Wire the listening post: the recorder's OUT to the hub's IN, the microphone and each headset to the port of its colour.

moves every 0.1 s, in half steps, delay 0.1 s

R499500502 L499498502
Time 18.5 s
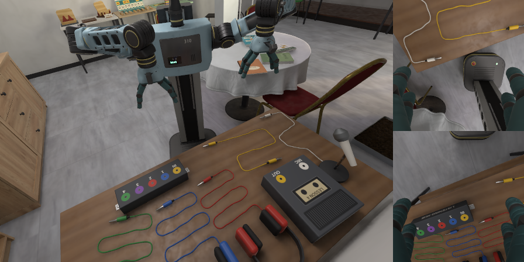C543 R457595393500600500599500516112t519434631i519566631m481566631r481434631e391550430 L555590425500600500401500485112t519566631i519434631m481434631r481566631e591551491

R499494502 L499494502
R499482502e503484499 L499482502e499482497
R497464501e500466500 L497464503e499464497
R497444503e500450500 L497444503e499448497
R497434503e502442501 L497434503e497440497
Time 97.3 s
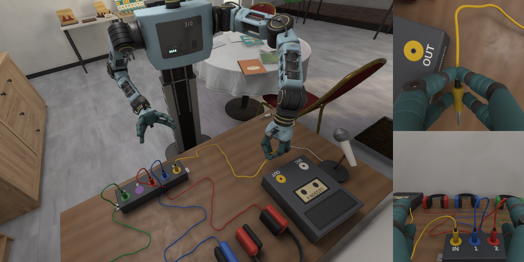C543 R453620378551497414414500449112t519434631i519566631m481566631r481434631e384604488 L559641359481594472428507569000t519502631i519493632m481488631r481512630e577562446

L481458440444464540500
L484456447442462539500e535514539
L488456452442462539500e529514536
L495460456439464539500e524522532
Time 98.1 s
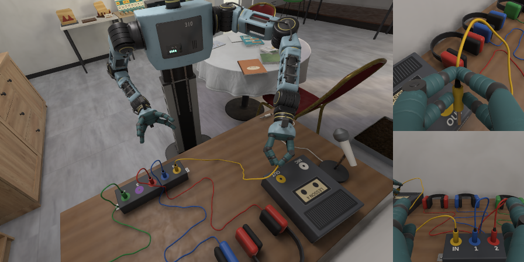C543 R453620379551497414414500449112t519434631i519566631m481566631r481434631e384605488 L557629342474549417406505533000t519502631i519493632m481488631r481512630e584567455

L526486493434462522500
L524492503438460515500
R499500502 L522502510446460510500
L515512514458466506500e471556493
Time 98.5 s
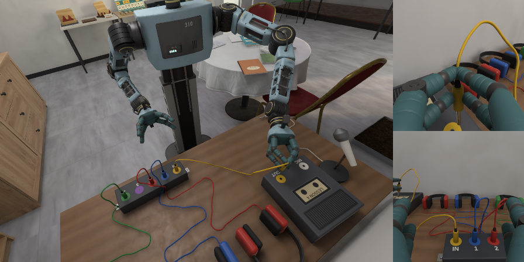C543 R453620379550497414414500449112t519434631i519566631m481566631r481434631e384605488 L562626340491511401400501509000t519502631i519493632m481488631r481512630e582577456

L507522514470472502500
L502518511483482501500
hold
hold
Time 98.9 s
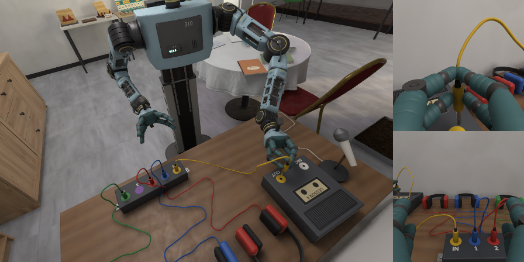C543 R453620378550497414414500449112t519434631i519566631m481566631r481434631e384604488 L563629341503498400400500497000t519502631i519493632m481488631r481512630e579583455

hold
hold
L503510499
L504520498
L504530498
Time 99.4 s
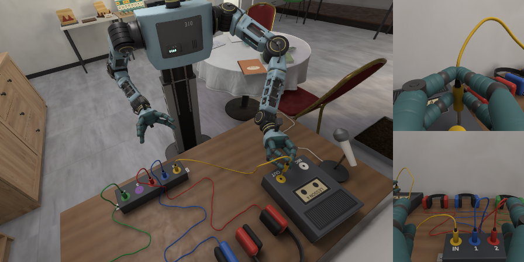C543 R453620378550497414414500449112t519434631i519566631m481566631r481434631e384604488 L564629341504498400400500496000t519502631i519493632m481488631r481512630e578583455

L503530499
L499526502
L500522504
L497518505
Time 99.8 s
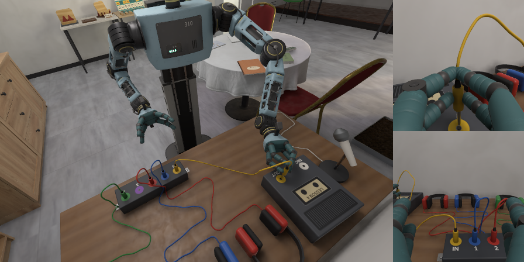C543 R453620378550497414414500450112t519434631i519566631m481566631r481434631e384604488 L564634341504498400400500496000t519502631i519493632m481488631r481512630e575587453

L498516506
L498518506
L497522505
L498526503
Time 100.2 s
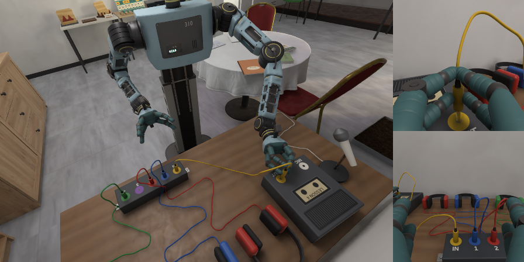C543 R453620378550497414414500450112t519434631i519566631m481566631r481434631e384604488 L564637341504498400400500496000t519502631i519493632m481488631r481512630e574588453

L497532501
L498534499
L500536500
L500536500
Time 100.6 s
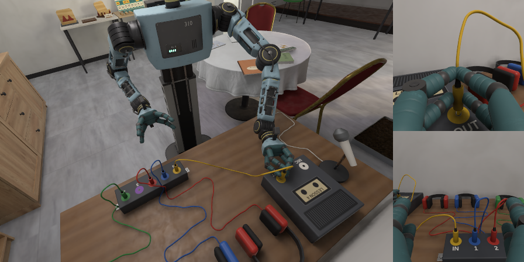C543 R453620379550497414414500449112t519434631i519566631m481566631r481434631e384604488 L564640342504496400400500496000t519502631i519493632m481488631r481511630e571591452

L500528500
L500522500
hold
hold
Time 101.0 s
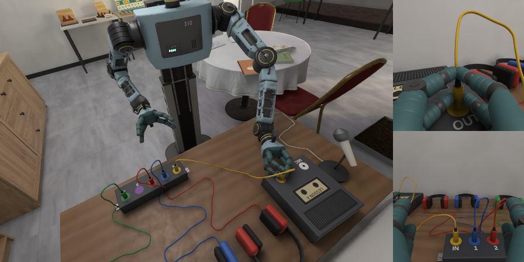C543 R453620379550497414414500450112t519434631i519566631m481566631r481434631e384604488 L564643342504496400400500496000t519502631i519493632m481488631r481511630e568593452

hold
L500510500
L501500503e516488501
L501496503
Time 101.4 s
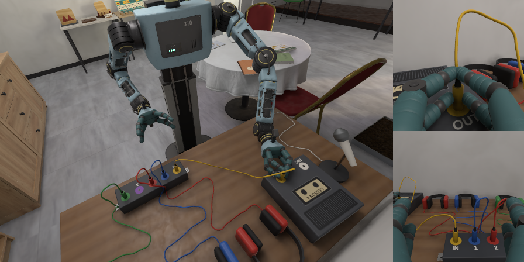C543 R453620379551497414414500449112t519434631i519566631m481566631r481434631e384604488 L564642342504496400400500496000t519502631i519493632m481488631r481511630e569593452

L501494503502500501500t500470478i500543463m500540470r500461470
Lt500480486i500533476m500532480r500469480
Lt500500496i500509492m500511494r500490494
Lt500515499i500490498m500495500r500506500
